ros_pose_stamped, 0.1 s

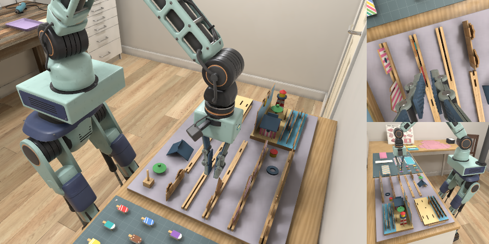R 548 -69 126, 0 1 -100, -100 0 0, 13. Base. Camera 718 -564 662, -37 71 -60, 88 47 1
pose: {position: {x: 0.5478, y: -0.0690, z: 0.1262}, orientation: {x: -0.707, y: 0.707, z: 0.004, w: 0.000}}
gripper: {position: 0.0130}
base: {forward: 0.0000, left: 0.0000, turn_left: 0.000}

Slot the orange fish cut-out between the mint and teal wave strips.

pose: {position: {x: 0.5593, y: -0.1059, z: 0.1032}, orientation: {x: -0.707, y: 0.707, z: 0.001, w: 0.000}}
